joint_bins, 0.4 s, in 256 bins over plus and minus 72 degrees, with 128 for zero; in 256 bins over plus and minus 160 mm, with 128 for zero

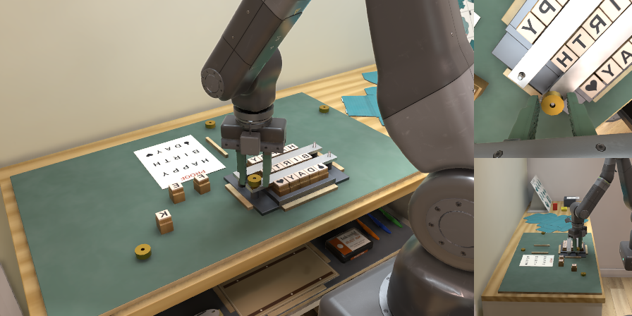R joints -20 34 110 0 37 62, 433 64 65, 0 0 -100, -67 -74 0, 33. Torso joints 482. Base. Camera -143 423 528, 74 -42 -52, -51 -86 -3

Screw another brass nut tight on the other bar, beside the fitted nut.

118 121 125 128 138 107 92 128 128 128 128
